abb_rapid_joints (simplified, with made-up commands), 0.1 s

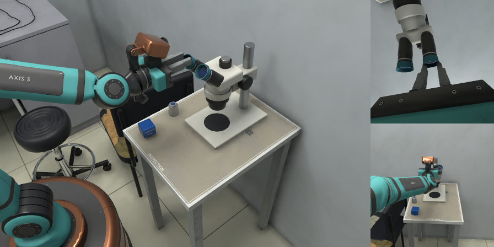R joints -8 -21 136 -44 -30 39, 598 148 299, 88 47 -3, -47 88 0, 25. Camera 516 -572 777, 7 70 -71, 99 -16 -5
MoveAbsJ [-7.5,-21.2,135.7,-43.8,-30.0,38.9], v10, fine, tool0;
g_MoveTo 24.6;

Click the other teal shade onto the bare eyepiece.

MoveAbsJ [-7.4,-21.3,135.3,-46.5,-28.8,41.6], v150, fine, tool0;
